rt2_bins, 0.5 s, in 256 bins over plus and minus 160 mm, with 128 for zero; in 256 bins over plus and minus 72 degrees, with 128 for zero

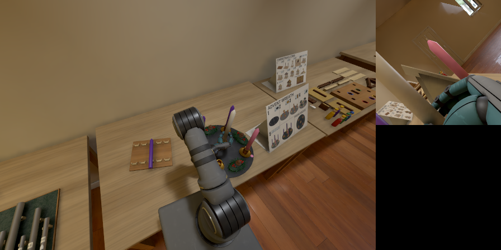R 391 -249 150, 78 -62 5, -62 -78 -2, 16, tips 13 26 104, 18 54 105, 4 55 105. Base. Head -22 48. Camera 13 129 766, 62 -25 -74, -37 -93 0

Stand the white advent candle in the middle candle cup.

0 128 128 118 128 128 128 250 128 128 128 128 128 128 128 128 128 128 128 128 128 128
